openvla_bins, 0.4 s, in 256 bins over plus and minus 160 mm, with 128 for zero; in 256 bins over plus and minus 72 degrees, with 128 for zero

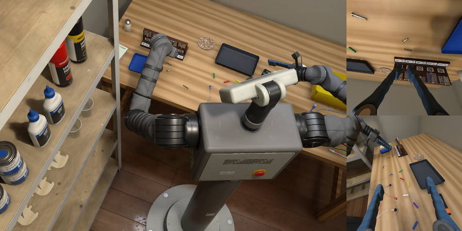R 424 -201 1720, -78 -13 62, 51 -70 50, 124. L -8 -303 1817, 18 -3 98, -89 -43 15, 15. Camera 1495, 11 -50 -86

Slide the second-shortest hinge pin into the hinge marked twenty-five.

128 128 128 128 128 128 255 124 134 141 102 116 81 31
